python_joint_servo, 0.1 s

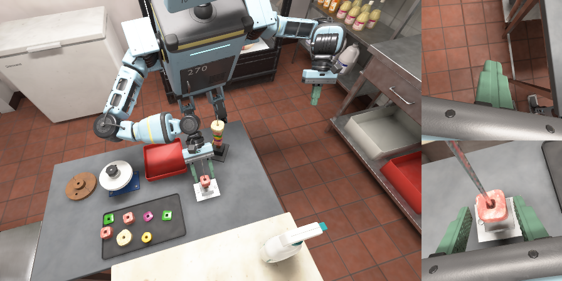R joints 80 44 -72 121 -157 85 77, 546 -189 108, 70 -5 -71, -9 -100 -1, 54. L joints 75 74 -38 128 -102 80 24, 465 317 230, 46 -21 -86, -43 -90 0, 0. Torso joints 434. Base. Camera 887 -255 824, -56 17 -81, 36 93 -5
right.servo_j([1.400, 0.760, -1.257, 2.107, -2.738, 1.487, 1.336])
right.gripper.move(0.054)
left.servo_j([1.308, 1.284, -0.665, 2.235, -1.778, 1.393, 0.412])
left.gripper.move(0.000)
torso.move(0.434)
base.move(0.000, 0.000, 0.000)

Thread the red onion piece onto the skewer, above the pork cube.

right.servo_j([1.394, 0.794, -1.234, 2.229, -2.729, 1.603, 1.392])
